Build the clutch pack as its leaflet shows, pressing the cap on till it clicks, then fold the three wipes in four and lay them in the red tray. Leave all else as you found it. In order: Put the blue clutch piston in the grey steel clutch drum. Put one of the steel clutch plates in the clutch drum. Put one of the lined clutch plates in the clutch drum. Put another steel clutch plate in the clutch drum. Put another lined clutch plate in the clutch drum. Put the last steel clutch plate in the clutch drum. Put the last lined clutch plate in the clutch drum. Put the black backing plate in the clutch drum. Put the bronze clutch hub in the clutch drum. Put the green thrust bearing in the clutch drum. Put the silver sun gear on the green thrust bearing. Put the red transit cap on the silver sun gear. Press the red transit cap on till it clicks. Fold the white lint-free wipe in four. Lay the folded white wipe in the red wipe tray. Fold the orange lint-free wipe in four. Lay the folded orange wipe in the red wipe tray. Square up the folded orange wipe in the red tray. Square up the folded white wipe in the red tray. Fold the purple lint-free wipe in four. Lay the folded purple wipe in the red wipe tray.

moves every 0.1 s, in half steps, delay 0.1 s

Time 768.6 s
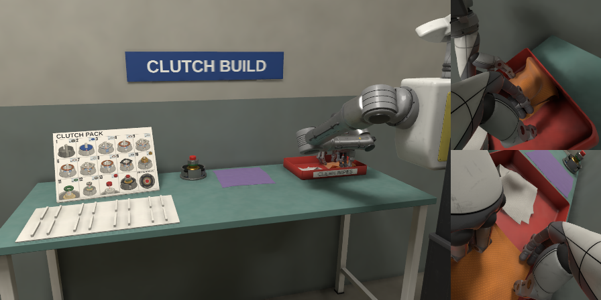C514 R641636710519597515405522477033t514526634i526574635m507576635r489544572e708558645 L656636679500600497524497403020t516467635i525431636m507431635r489456572e588583604

L500502497
L497500497
Ri500506501 L494500497
L492500497e492494500
L489500497
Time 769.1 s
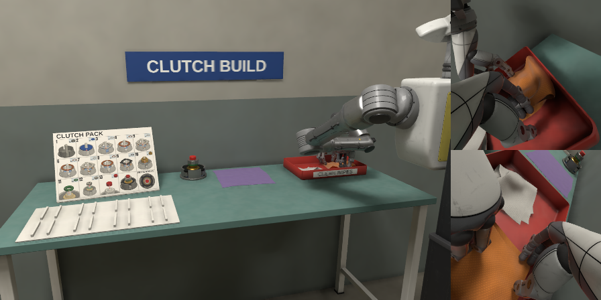C514 R641635710519597515405522477033t514526634i526575636m507576635r489544572e708558645 L655637679501600497524497403020t516467635i525431636m507431635r489456572e587583604

L487500495i501500500
Ri501506500 L486500494
Ri501507500 L485500495
L489500497m500501500
hold
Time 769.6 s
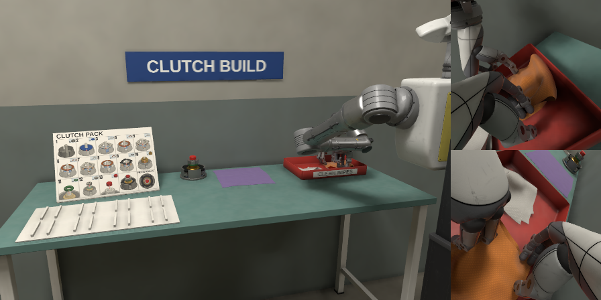C514 R641636710519597515405522477034t514526634i526575635m507576635r489544572e708558645 L651637678500600497524497403020t516467635i526432635m507431635r489456572e584583602

hold
Li499499500
hold
R503500494i501506502 L500498497
R503496494 L500492497
R503488494 L500484497m500499500
R503476494 L502472496m500499500
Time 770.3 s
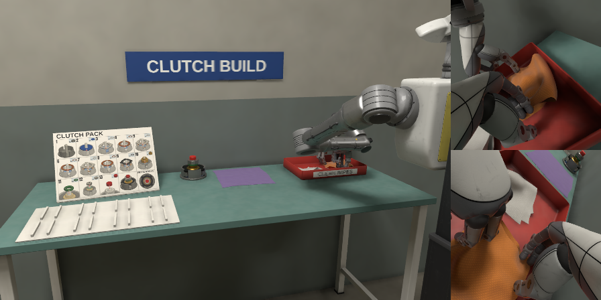C514 R641635710519597515405522477035t514526634i526578636m507576635r489544572e709558646 L651636678501600497524497403020t516467635i525431635m507432635r489456572e584583602

R503464492501502501500e520480512 L500464492
R503456489500504506500i499496499 L499458487
R505454487497504508500i499495499 L493456484
R502456487495506513500i499495499 L489458483e480478502
R500462486494508514500 L485460481
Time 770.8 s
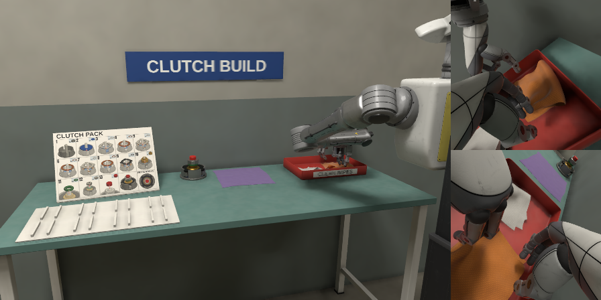C514 R641626708515598514404518479035t514526634i526577636m507576635r489544572e720553650 L650626676501600497524497403020t516467635i525431635m507431635r489456572e580579603

R500466486494508514500 L483462480
R500466486495506513500 L486460480
R500466486495506513500 L485460478
R500468486495508513500 L486462480
R500472486495506513500 L486468483
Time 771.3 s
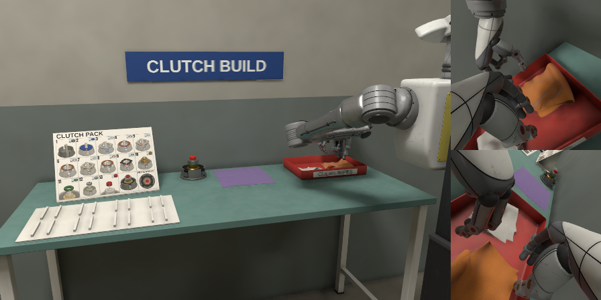C514 R640618705505599510401507484034t514526634i525576636m507576635r489544572e728552651 L646617671501600498524497403020t516467635i525431635m507431635r489456572e575575602

R502478490496504510500 L490474487
R502484493497504506500e506494500 L493482490
L497490494
hold
hold
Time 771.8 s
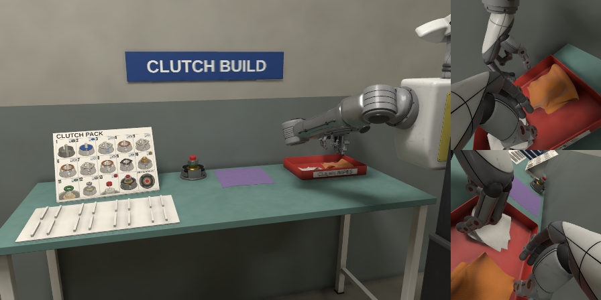C514 R640613704499600507401500489034t514526634i525576636m507576635r489544572e733551652 L643611668501600497524497403020t516467635i525431635m507431635r489456572e572573601

hold
hold
L500498497
hold
R499498496
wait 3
R499500496 L496498498t500503500i500497500m500497500
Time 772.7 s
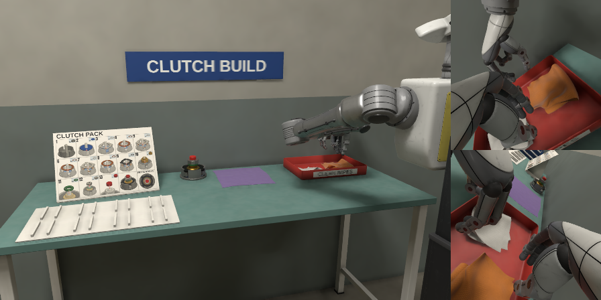C514 R640613703499600507401500488034t514526634i525576636m507576635r489544572e733551652 L643611668501600497524497403020t516467635i525431635m507431635r489456572e572573601

R496504493500498497500 L489498497t499507500i500494500m500494500
R490510487500496494500 L479496495t499509500i500491500m500491500
R485514481500496492500 L469496494t498511499i500490500m500490500e475490485
R481518477500496489500 L455496493i500492500m500492500e465488478
R478522474502494487500 L445496492e460488472
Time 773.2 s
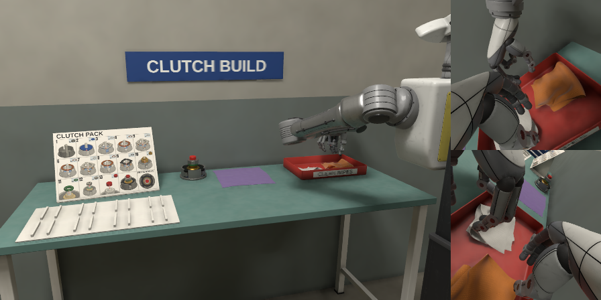C514 R637617700504600506401505486034t514526634i525576636m507576635r489544572e728551651 L636611668500600497524497403044t514479634i525419635m507419635r489456572e567571597

R479524473502494487500 L438494490503500500500
R478524474499494487500 L432494490
R478522474499494487500 L432494490
R477524473500494486500 L431494491
R481526474502494487500 L432496493501500501500
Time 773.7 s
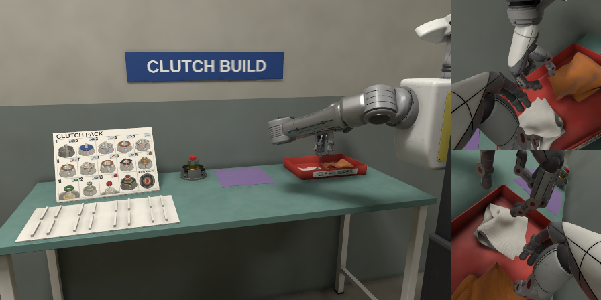C514 R631623695515599506403516480034t514526634i525576636m507576635r489544572e719552650 L620610666501600498524498403047t513481634i525417635m507417635r489456572e556569589

R482528476500494489500 L434496494e461482460
R486530480500496492500 L432496496e463478461
R490530484500498494500 L432496501e467480462
R497532489 L433500506e473484465
R500528492 L433500508503500500500e478484471
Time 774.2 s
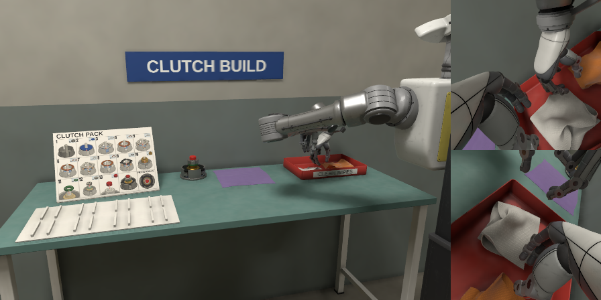C514 R627632690523597507406524477034t514526634i525576636m507576635r489544572e708556646 L600610666500600499524499403047t513481634i525417635m507417635r489456572e545563576

R503520494 L435502513
R502510496 L435504515
L435504518500502500500
R499500496 L436506520
R496500496 L436506523
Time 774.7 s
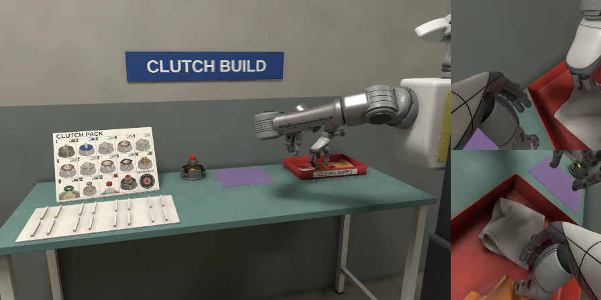C514 R626635689523597507406524477033t514526634i525575635m507576635r489544572e707558645 L583611670501600499523499403047t513481634i525417635m507417635r489456572e541560570

R494500494 L439506523501500501500
R492498494i501503501 L442506520
R490498493i501504501 L447504517
R490498493 L456504515
R490496493i501505501 L467502512
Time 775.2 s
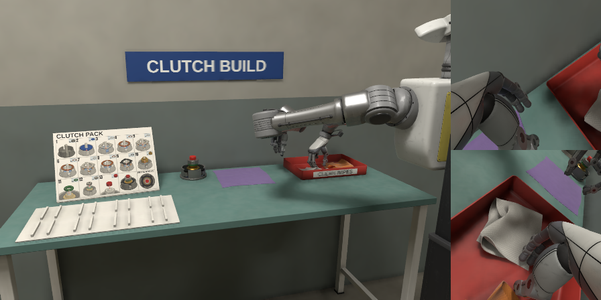C514 R624635689523597507406524477033t514526634i525573635m507576635r489544572e704558644 L567613676500600499522499403047t513481634i525417635m507417635r489456572e539559568

R492496494 L479500507501502501500
R496496496 L489498503
R499492496
R502486496i500503500
R504472496
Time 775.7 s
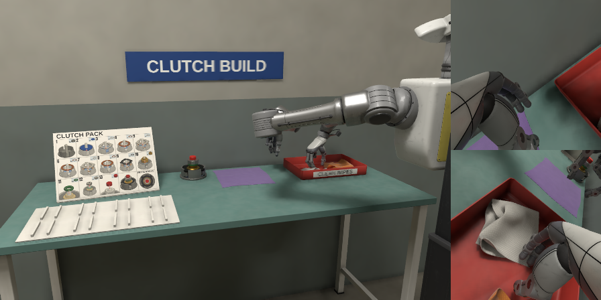C514 R621634688523597507406524477035t514526634i526578636m507576635r489544572e702558643 L562614678500600500521500402047t513481634i525417635m507417635r489456572e539558568

R504460496501504501500i499498500
R501454499501514507500i499497500e525476515
R499452499498524513500e538474516
R499456499498530516500e541484516
R497464497498532518500
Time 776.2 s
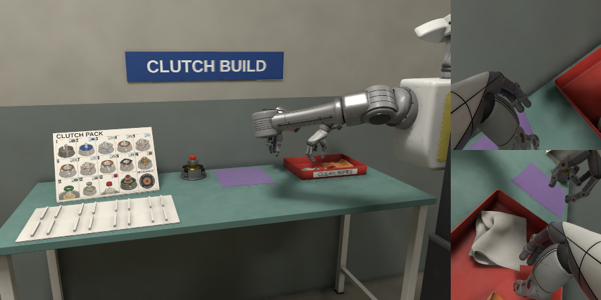C514 R620623688517599504402517492034t514526634i525576636m507576635r489544572e712551648 L563614678500600500522500402047t513481634i525417635m507417635r489456572e539558568

R496468496498532518500 L501498499
R497468497498530518500
R497468497498528516500
R497474497498524513500
R499482496498516510500
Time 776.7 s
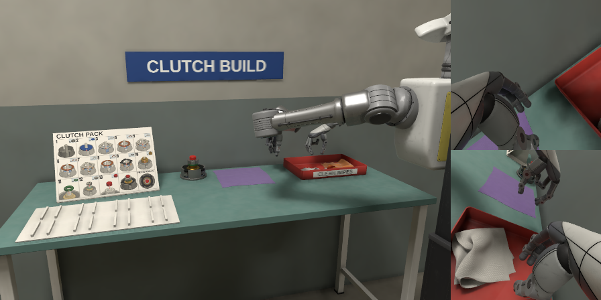C514 R618615688503600500402503518034t514526634i525576636m507576635r489544572e722550651 L562614678500600500522500402047t513481634i525417635m507417635r489456572e539558568

R500488497500510506500
hold
R503498497501502501500
hold
hold
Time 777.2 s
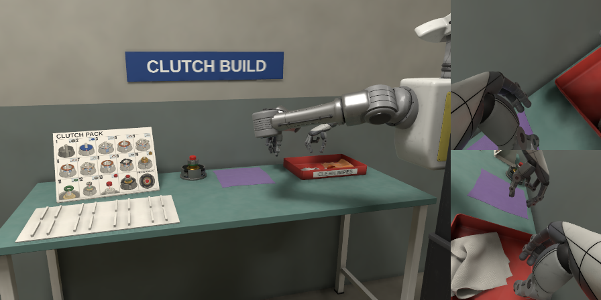C514 R617614688500600500403500523034t514526634i525576636m507576635r489544572e724551651 L562614678500600500522500402047t513481634i525417635m507417635r489456572e539558568

hold
hold
L504498499
R504498499 L504496499
L504496499
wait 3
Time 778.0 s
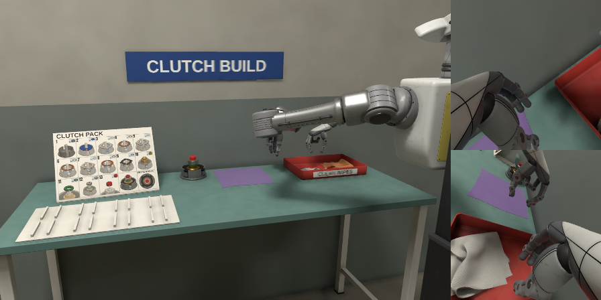C514 R618614688500600500403500523034t514526634i525576636m507576635r489544572e724551651 L563614678500600500522500402047t513481634i525417635m507417635r489456572e539558568

R506496497500502500500t500497500i500503500m500503501 L507498499500502500500t499504500i500497500m500497500
R510496499500504500500t499494500i500506500m500507501 L511498500500504500500t499507500i500493500m500493500
R514498500500508500500i500506499m500506500e508496500 L520498500499508501500
R520498500500512500500t499496500 L528500501499512501500
R525496501499518501500 L538502502500518503500e508496520
R531496501500524500500 L545502504500522503500
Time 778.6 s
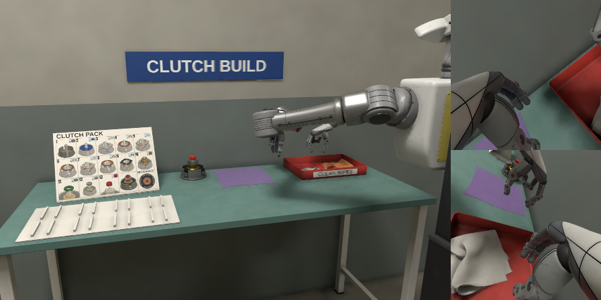C514 R621614688500600500405500530046t513520634i525582635m507582635r489544572e728550651 L567615679499600499515499401061t512488634i525411635m507411635r489456572e540558570

R535496502500526500500 L552500505500526503500
R537494501500526500500 L556502507499528501500
R540496504500528500500 L556502507499528501500
R540496504500528500500 L556502507498528504500
R538496502500528500500 L558504506498530504500
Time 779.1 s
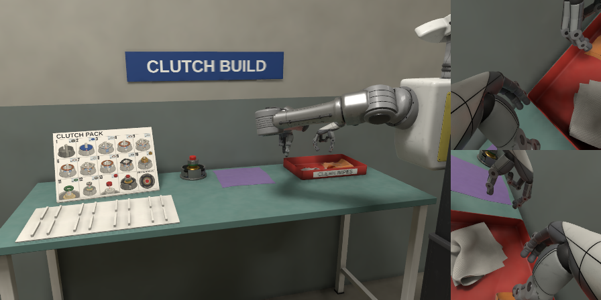C514 R630613690500600500415500553047t513519634i525582635m507582635r489544572e738553651 L580616681496600499490498401061t512488634i525411635m507410635r489456572e543558576

R538496502500528500500 L556502507499528501500
R538496502500528500500 L556504507499528501500
R537496504500528500500 L555508506498528504500
R538498502501528499500e516504499 L552516505500526503500
R538496502501528499500 L547526505499522501500
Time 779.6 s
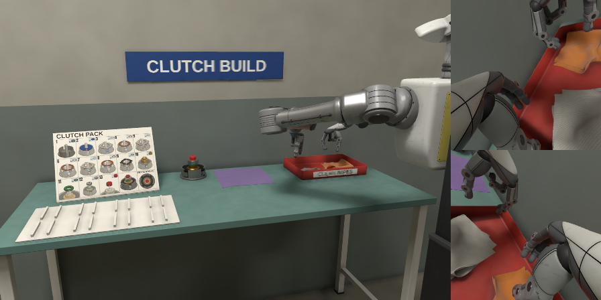C514 R638613691499600500430500572047t513519634i525582635m507582635r489544572e744556651 L593618683493600499466496406061t512488634i525411635m507410635r489456572e546558581

R538496502500528500500 L538538502499518501500
R537496504499528499500 L528542501500514500500
R535496502499528499500 L520546500500510500500
R532496502500524500500 L511542500500506500500e518520513
R527496502501520499500 L510536499e514516509
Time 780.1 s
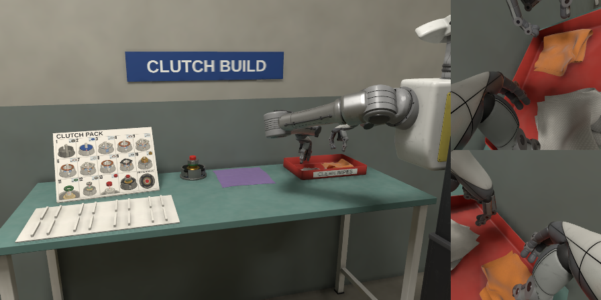C514 R649612692499600500453500588047t513519634i525582635m507582635r489544572e750557650 L603629684492600499452495413061t512488634i525410635m507410635r489456572e552564586

R520496500501516499500 L507526499503502500500
R514498500500510500500 L506518497
R510498499499506499500 L504510499500502500500
hold
hold
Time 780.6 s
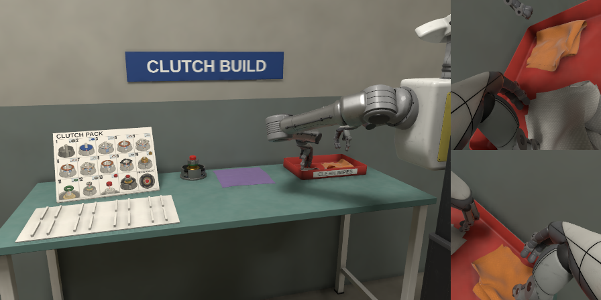C514 R653611693500600500463500593047t513519634i525582635m507582635r489544572e750558650 L604635684492600499450495414061t512488634i525410635m507410635r489456572e553566587

hold
hold
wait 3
L499504499
L499508499
L501510499
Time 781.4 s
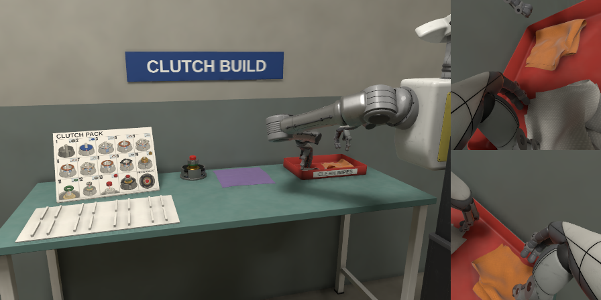C514 R653612693500600500463500593047t513519634i525582635m507582635r489544572e750558650 L603636684492600499450495414061t512488634i525410635m507410635r489456572e553566587

L501506499
R501498499
L500502497
Li501499500
hold
Lt500501500i501498500m500499500
L503502497500504500500t499504500i501494500m500496500
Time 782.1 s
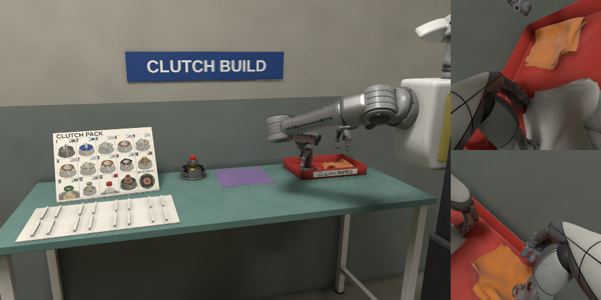C514 R653612693500600500463500593047t513519634i525582635m507582635r489544572e750558650 L604637685492600500450496414061t512488634i526411635m507410635r489456572e554567587

L506502500500506500500t499507500i500489500m500492500
L506502500500508500500t499509500i500486500m500491500
L508502500499508501500i500488500
L508502500499510501500i500492499
L508502500500510500500
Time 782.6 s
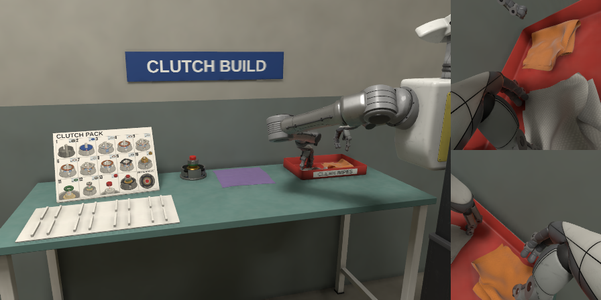C514 R653611693500600500463500593047t513519634i525582635m507582635r489544572e750558650 L605637685493600501444496418082t511497634i525396635m507400635r489456572e554566588

L507500499500508500500i501498500
L507500499499508501500i501500500
L507500496499508501500i501501500
L506500494500508500500i501502500
Li501503500
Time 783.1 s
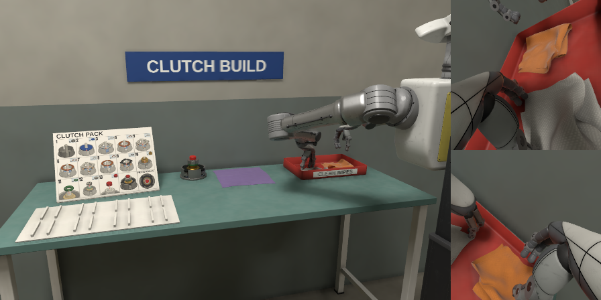C514 R653612693500600500463500593047t513519634i525582635m507582635r489544572e750558650 L606637685493600502437497422083t511498634i526396635m507400635r489456572e555565589

Li500503501
Li500503501
Li500504501
hold
Li499504500
Li499504500
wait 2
L501498499
L501494499
L500484497
